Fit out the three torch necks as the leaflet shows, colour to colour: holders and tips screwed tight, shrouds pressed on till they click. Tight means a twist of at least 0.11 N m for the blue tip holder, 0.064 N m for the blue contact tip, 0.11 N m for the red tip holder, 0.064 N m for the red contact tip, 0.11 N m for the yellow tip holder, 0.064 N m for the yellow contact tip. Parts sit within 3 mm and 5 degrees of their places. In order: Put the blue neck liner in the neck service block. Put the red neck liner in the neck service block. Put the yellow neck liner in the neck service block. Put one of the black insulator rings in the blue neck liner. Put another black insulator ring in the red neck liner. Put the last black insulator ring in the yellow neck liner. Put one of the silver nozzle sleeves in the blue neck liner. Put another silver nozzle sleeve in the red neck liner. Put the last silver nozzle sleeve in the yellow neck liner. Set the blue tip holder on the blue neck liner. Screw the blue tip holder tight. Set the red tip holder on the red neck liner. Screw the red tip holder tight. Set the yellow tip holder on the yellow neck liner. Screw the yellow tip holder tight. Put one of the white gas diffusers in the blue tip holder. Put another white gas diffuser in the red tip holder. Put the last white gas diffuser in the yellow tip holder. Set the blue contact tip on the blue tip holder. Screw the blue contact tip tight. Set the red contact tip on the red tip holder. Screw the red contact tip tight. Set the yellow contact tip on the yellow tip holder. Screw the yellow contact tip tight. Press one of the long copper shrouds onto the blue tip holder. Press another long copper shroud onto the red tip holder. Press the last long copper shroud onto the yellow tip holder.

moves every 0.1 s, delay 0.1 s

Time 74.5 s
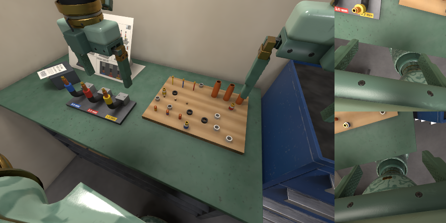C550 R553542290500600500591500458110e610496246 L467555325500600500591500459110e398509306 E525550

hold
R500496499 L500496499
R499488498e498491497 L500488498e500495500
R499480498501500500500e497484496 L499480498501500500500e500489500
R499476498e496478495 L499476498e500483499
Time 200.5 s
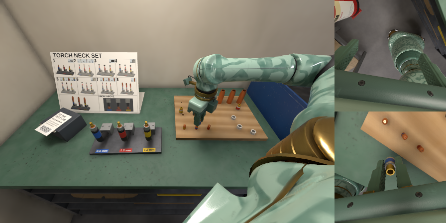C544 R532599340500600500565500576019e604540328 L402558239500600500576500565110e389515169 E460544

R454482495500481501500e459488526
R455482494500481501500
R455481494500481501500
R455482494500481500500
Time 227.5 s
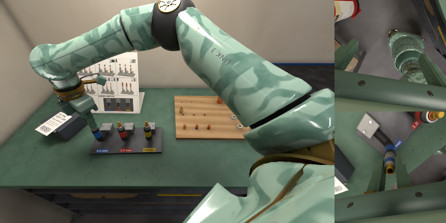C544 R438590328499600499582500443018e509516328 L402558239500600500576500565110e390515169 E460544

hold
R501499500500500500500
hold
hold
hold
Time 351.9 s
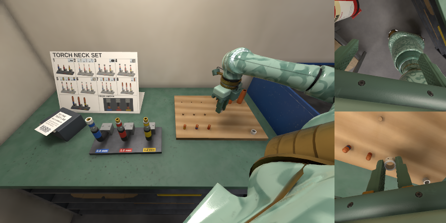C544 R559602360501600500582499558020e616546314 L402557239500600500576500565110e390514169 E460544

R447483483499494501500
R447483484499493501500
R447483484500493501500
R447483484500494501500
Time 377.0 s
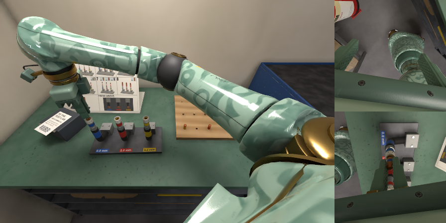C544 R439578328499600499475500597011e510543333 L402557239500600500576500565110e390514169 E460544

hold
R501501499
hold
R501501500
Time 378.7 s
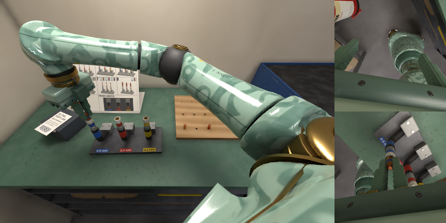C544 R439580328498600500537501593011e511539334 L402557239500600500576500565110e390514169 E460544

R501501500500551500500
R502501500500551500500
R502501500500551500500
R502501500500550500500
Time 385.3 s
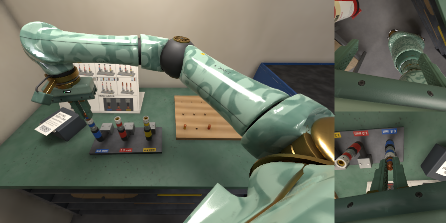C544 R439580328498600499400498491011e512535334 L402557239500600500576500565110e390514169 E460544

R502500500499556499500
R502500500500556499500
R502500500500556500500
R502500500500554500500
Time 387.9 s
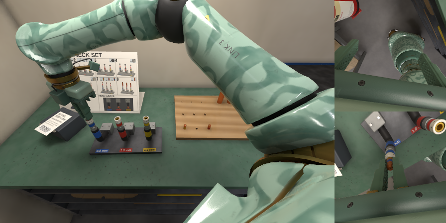C544 R438580328498600499593501463011e511512327 L402557239500600500576500565110e390514169 E460544

hold
hold
R501499500500500500500
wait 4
R502500500500475499510
R502500500500452499500
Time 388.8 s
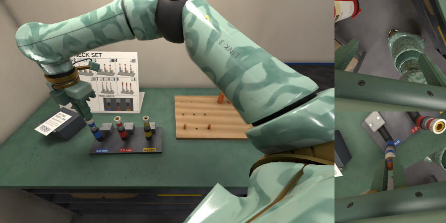C544 R438580328498600499592501462011e511512327 L402557239500600500576500565110e390514169 E460544

R502500500500442500500
R501500500500444500500
R500500500500444500500
R500500500500444500500
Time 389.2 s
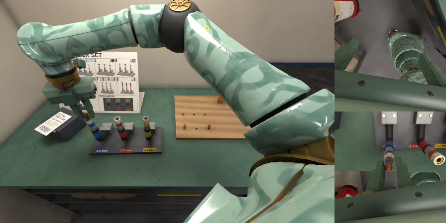C544 R439580328499600499594501535021e512518331 L402557239500600500576500565110e390514169 E460544

R500500500500444500500
R500500499500444500500
R500499499501444500500
R501499499501444500500
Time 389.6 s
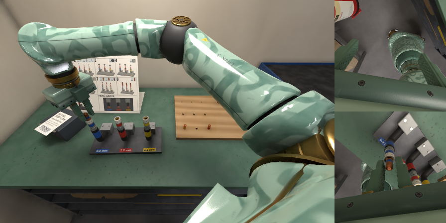C544 R439580328499600499548501588021e512526333 L402557239500600500576500565110e390514169 E460544

R501500500500444500500
R500500500500444500500
R500500499500444500500
R500500499501444500500
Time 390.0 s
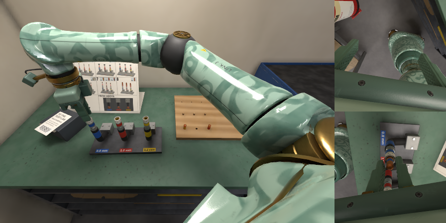C544 R439580328498600499459500591021e512533334 L402557239500600500576500565110e390514169 E460544

R500500499501444500500
R500499500500444500500
R500499500500444500500
R500500499501444500500
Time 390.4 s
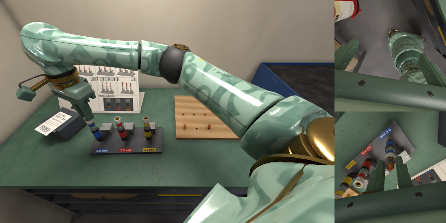C544 R439580328498600499406499533021e511539334 L402557239500600500576500565110e390514169 E460544

R500500499501444500500
R500500499500444500500
R501499500500443500500
R501499500501443500500
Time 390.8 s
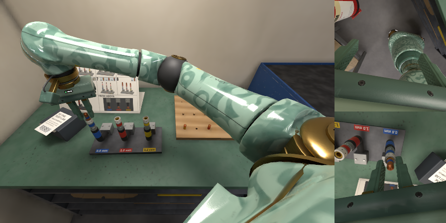C544 R439580328498600499411498454021e510546333 L402557239500600500576500565110e390514169 E460544

R500500500501443500500e497507497
R500500499501444500500e499501499
R500499500501444500500e500498500
R501499500500444500500e500499500
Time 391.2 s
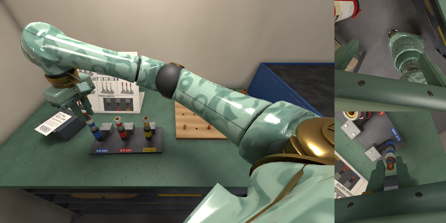C544 R439580328499600499473499404021e509549332 L402557239500600500576500565110e390514169 E460544

R501500500500444499500
R500500500500447500500
R500500499500464500500
R500499499500487500479
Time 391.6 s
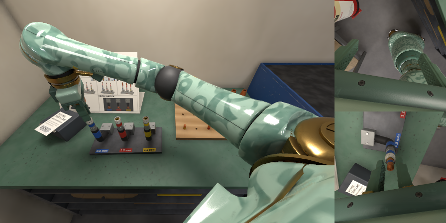C544 R439580328499600499550500413021e508551331 L402557239500600500576500565110e390514169 E460544

R501499499500518500500
R501500499500543500500
R501500500500555500500
R501500500500558500500
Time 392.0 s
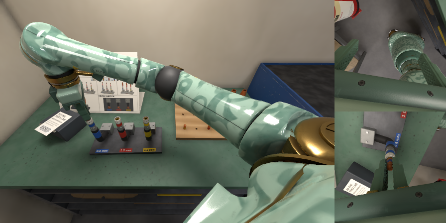C544 R439580328499600499537499407011e508550331 L402557239500600500576500565110e390514169 E460544

R501500500500558500500
R501500500500557500500
R501500500500557500500
R501500500500557500500
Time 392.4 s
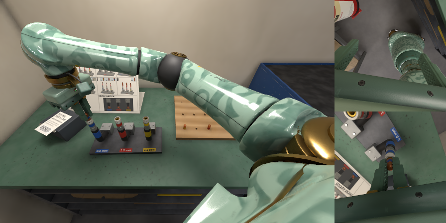C544 R439580328499600499456498410011e510542333 L402557239500600500576500565110e390514169 E460544

R501500500500556500500
R501500500500556500500
R501500500500557500500
R501500500500557500500
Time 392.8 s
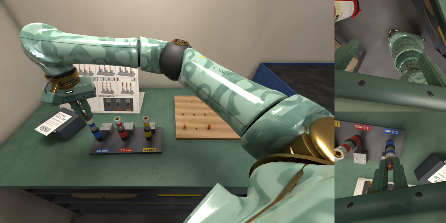C544 R439580328498600499404498471011e511535334 L402557239500600500576500565110e390514169 E460544

R502500500500557500500
R502500500500556500500
R502500500500556500500
R502500500500557500500
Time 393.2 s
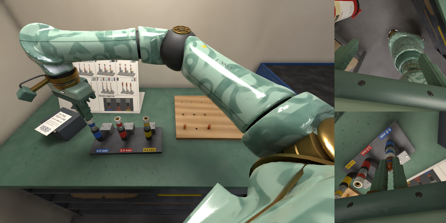C544 R439580328498600499414499551011e512529334 L402557239500600500576500565110e390514169 E460544

R502500500500556500500
R502500500500557500500
R502500500500557500500
R502500500500557500500
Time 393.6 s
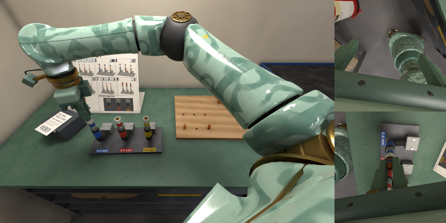C544 R439581328498600500479500598011e512522332 L402557239500600500576500565110e390514169 E460544

R502500500500556500500
R503500500500556499500e497481492
R503500500500556499500
R503500500500557499500e498493496
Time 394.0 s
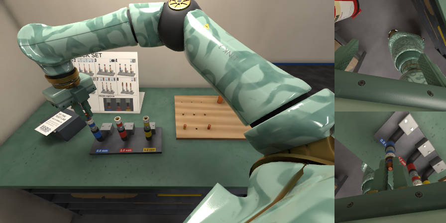C544 R439581328498600500548501588011e512515329 L402557239500600500576500565110e390514169 E460544

R503500500500556499500e500499499
R503500500500557500500e499501501
R503500500500557500500e499501501
R503500500500553499500
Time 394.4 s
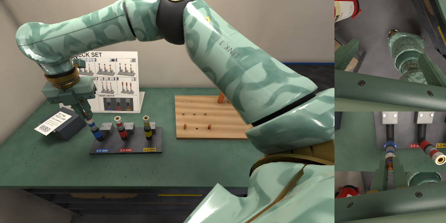C544 R439580328498600500599502514011e511513328 L402557239500600500576500565110e390514169 E460544

R503500500500534499500
hold
hold
hold
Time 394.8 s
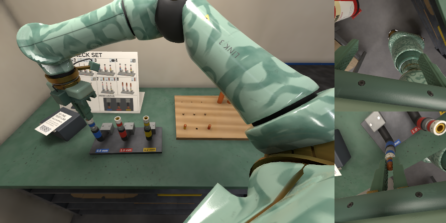C544 R439580328499600499593501464011e511512327 L402557239500600500576500565110e390514169 E460544

R501499500500500500500
hold
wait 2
R501499500500500500500
hold
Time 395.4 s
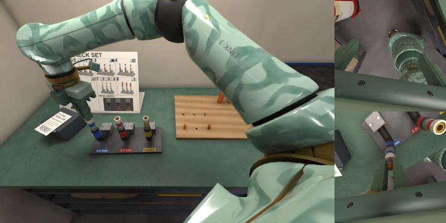C544 R438580328498600499593501463011e511512327 L402557239500600500576500565110e390514169 E460544

hold
hold
R502500500500475499510
R502500500500452499500
R502500500500442500500
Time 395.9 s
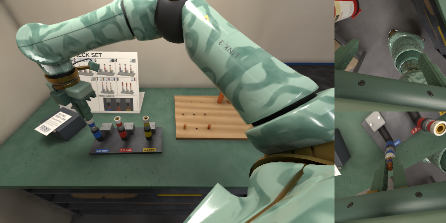C544 R439580328499600499596501473018e511513328 L402557239500600500576500565110e390514169 E460544

R501499499500442501500
R500499499500444500500
R500500500501444500500
R500500500500444500500
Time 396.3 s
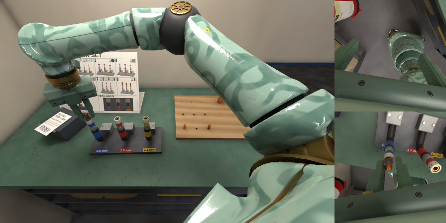C544 R439580328499600499585501553021e512520331 L402557239500600500576500565110e390514169 E460544

R500500499500444500500
R500500499500444500500
R500500499501443500500
R500499500501443500500
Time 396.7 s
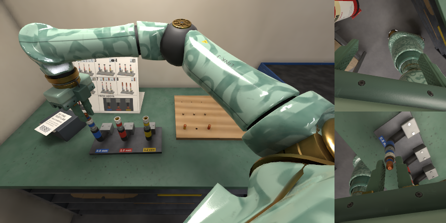C544 R439580328498600499520501598021e512527333 L402557239500600500576500565110e390514169 E460544

R500499500500444500500
R500500499500444500500
R500500499501444500500
R501500499501444500500
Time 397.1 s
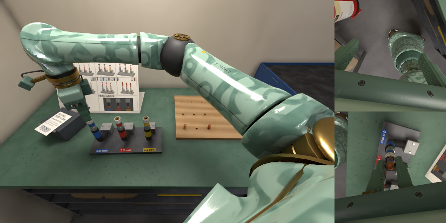C544 R439580328498600499442500581021e512534334 L402557239500600500576500565110e390514169 E460544

R501500500501444500500
R500500500501444500500
R500499499500444499500
R500499499500444499500
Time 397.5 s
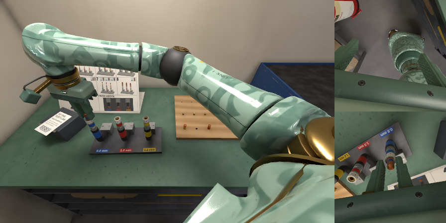C544 R439580328498600499403498524021e511541334 L402557239500600500576500565110e390514169 E460544

R500500499500444500500
R500500500501444500500
R501500500501444500500
R500500499500444500500e497509497
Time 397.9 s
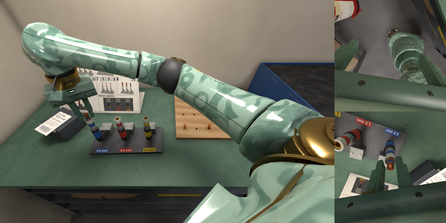C544 R439580328499600499422498437021e509547332 L402557239500600500576500565110e390514169 E460544

R500499499500444500500e499503499
R500499500501444500500e500500500
R501499500501443500500e501497501
R501500500500444500500
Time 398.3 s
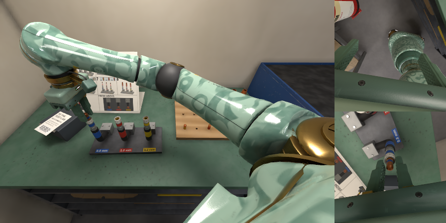C544 R439580328499600499492499400021e509549332 L402557239500600500576500565110e390514169 E460544

R501499500500448500500
R500500500500465500500
R500500500500487500479
R500500499500518500500
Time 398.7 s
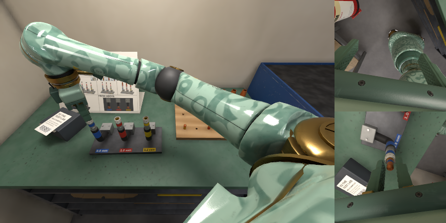C544 R439580328499600499558500419021e508551331 L402557239500600500576500565110e390514169 E460544

R501499499500543500500
R501499499500555500500
R501499499500557500500
R501499500500557500500
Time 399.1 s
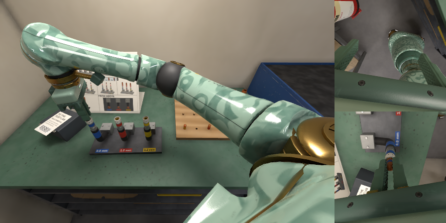C544 R439581328499600499515499401011e509547332 L402557239500600500576500565110e390514169 E460544

R501500500499556500500
R501500500499557500500
R501500500500557500500
R501500500500557500500
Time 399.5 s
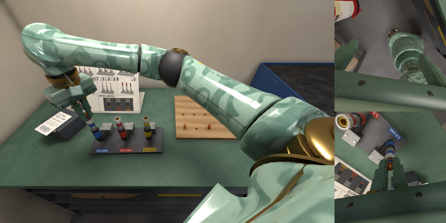C544 R439581328498600499446498416011e511540334 L402557239500600500576500565110e390514169 E460544

R501500500500556500500
R501500500500556500500
R501500500500557500500
R502500500499557500500
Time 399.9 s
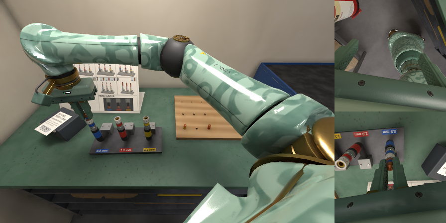C544 R439581328498600499402498482011e512533334 L402557239500600500576500565110e390514169 E460544

R502500500499556500500
R502500500500556500500
R502500500500557500500
R502500500500557499500
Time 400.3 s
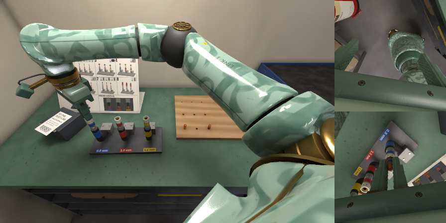C544 R439581328498600499420499560011e513527333 L402557239500600500576500565110e390514169 E460544

R502500500500556499500
R503500500500556500500
R503500500500557500500e498480493
R503500500500557499500
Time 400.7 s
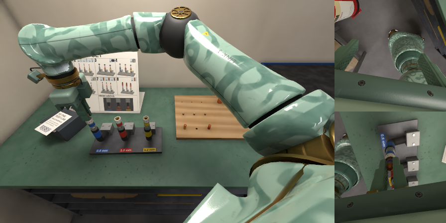C544 R439581328498600500489500599011e512520332 L402557239500600500576500565110e390514169 E460544

R503500500500557499500
R503500500500556499500e498491495
R503500500500553499500e499497498
R503500500500541499500
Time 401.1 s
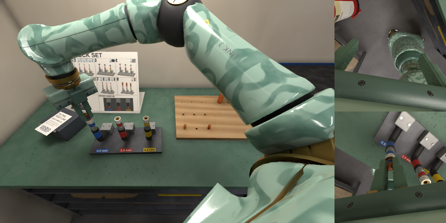C544 R439581328498600500566501576011e511514329 L402557239500600500576500565110e390514169 E460544

R503500500500528499500e501498499
R501499500500492500500e500502501
hold
hold
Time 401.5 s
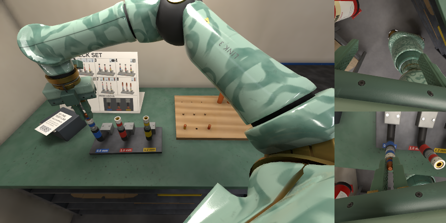C544 R439581328498600500594502534011e511513328 L402557239500600500576500565110e390514169 E460544

hold
hold
R501499500500521500500e500500500
R501499500500542500500
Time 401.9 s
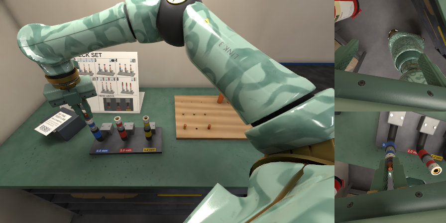C544 R438581328498600499589502546011e511514328 L402557239500600500576500565110e390514169 E460544

R501499500500552500500e499498499
R501499500500550500500e500503502
R501499500500532500500
R501499499500512500500
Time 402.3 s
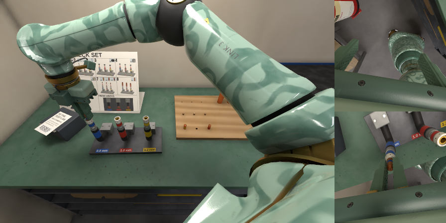C544 R439581328498600500599501484011e511513328 L402557239500600500576500565110e390514169 E460544

R501499499
hold
R501499499500500500511
hold
hold
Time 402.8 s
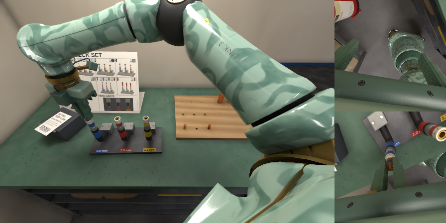C544 R439581328498600500597501474015e511513328 L402557239500600500576500565110e390514169 E460544

hold
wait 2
R501493500
R502486500
R510479501
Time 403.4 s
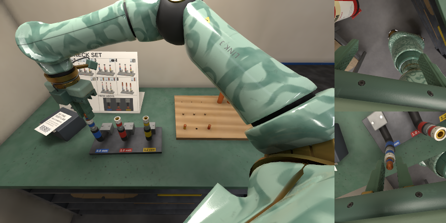C544 R439580328499600500597501474022e511513328 L402557239500600500576500565110e390514169 E460544

R521478503
R536488507500496500500
R548502509499492500500
R555509510499489499500
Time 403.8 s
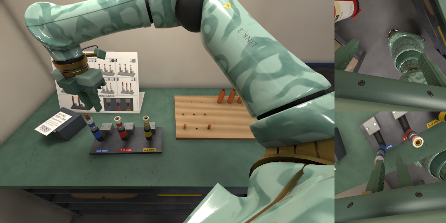C544 R449573330498600500597502477022e520508331 L402557239500600500576500565110e390514169 E460544

R556511510500487499503
R556510510500486499500
R556511510500487499500
R555513510500487499500
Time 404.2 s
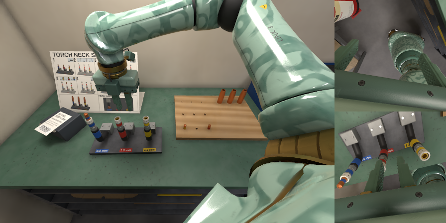C544 R472577335498600500600502495025e542510339 L402557239500600500576500565110e390514169 E460544

R553516510499487499500
R552520510499487498500
R553523509500487498500
R553524509500487499500
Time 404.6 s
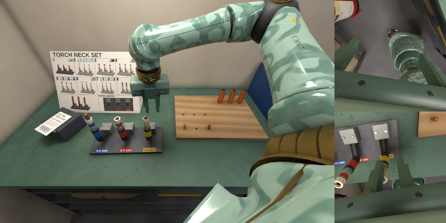C544 R494584339499600500599501514025e564517342 L402557239500600500576500565110e390514169 E460544

R552523509500486499500
R551524509500486499500
R551524509500487499500
R551524509500487499500
